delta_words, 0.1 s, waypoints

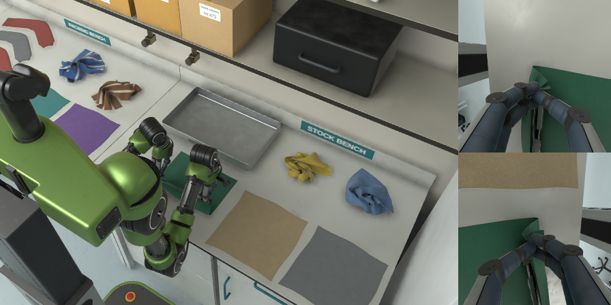R -101 1378 921, -18 94 -29, -51 -34 -79, 0, tips 0 -7 145, 12 2 147, -12 3 147. L -282 1378 1036, -18 94 -29, 50 34 79, 0, tips 0 6 144, 12 -2 146, -12 3 145. Base. Camera 1437, -1 77 64, 100 1 0

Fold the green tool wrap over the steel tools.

R right 9 down 9 away 13 tipnear 4 tipleft 3t500525485i500479489m500480488 L right 9 down 9 away 13 tipnear 4 tipleft 3 open 1t500477486i500518489m500517490 B501501500
